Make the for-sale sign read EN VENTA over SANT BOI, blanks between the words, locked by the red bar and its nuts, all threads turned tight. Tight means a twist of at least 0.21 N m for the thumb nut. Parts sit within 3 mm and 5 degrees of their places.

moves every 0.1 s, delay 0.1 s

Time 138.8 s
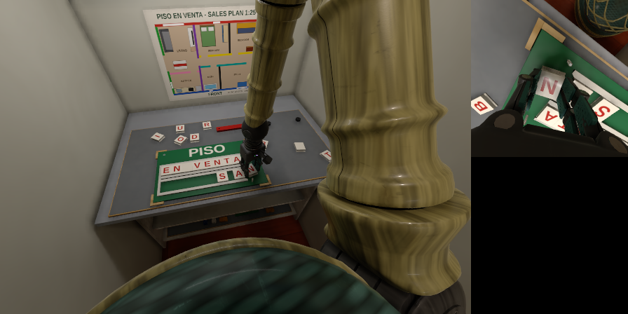C548 R514652369499599510412504453040e523476337 E475548

R500500500
R500497500
R500493499
R501489499499503501500
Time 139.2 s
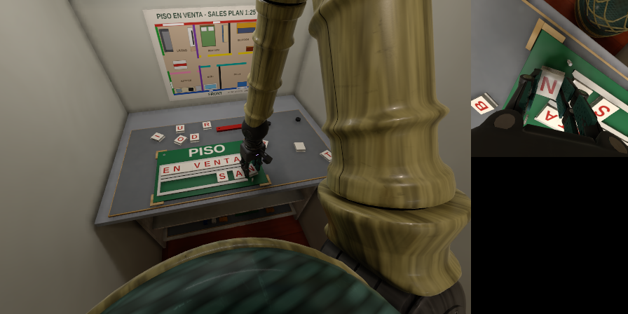C548 R514650369499599510412504453040e524475336 E475548

R503486499498506500500
R507488498497511500500
R510493497496517500500
R509498497495517501500
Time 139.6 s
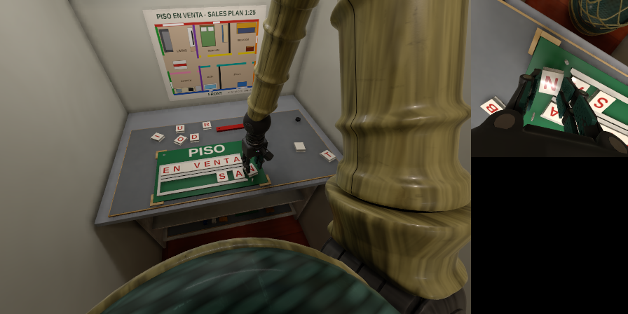C548 R517646368500600506405502468040e532472334 E475548

R506500498494511501500
R503500499496506501500
R500500500498502500500
hold
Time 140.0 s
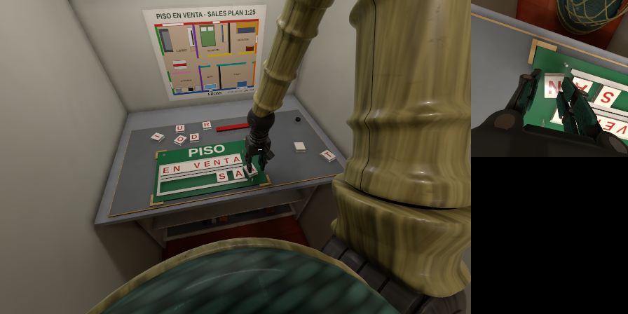C548 R518646367500600500402500478040e539473336 E475548

hold
R499499501500497500500
R498499502500493500500
R495498504500486500500
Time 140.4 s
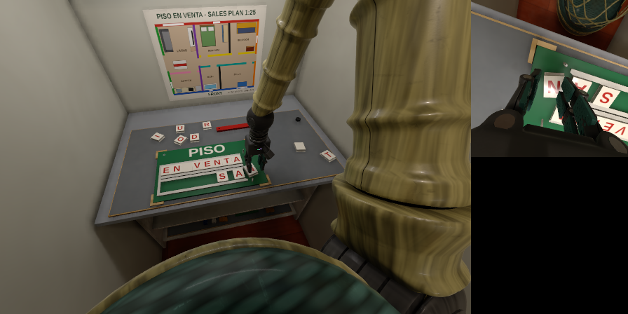C548 R517645368500600500404500473040e540473336 E475548

R493499505500481500517
R493499504500484500500
R496500503500490500500
R498500501
